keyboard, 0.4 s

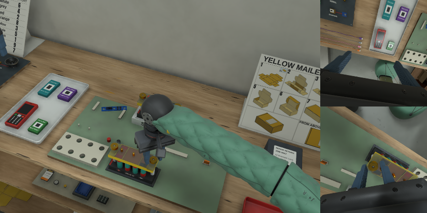R 34 772 576, 0 100 0, -92 0 -38, 33. L -515 577 841, 0 100 0, 94 0 -33, 110. Camera 1689, 5 69 72, 100 -7 0

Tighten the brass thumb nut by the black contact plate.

R> q39 z5 L> a1
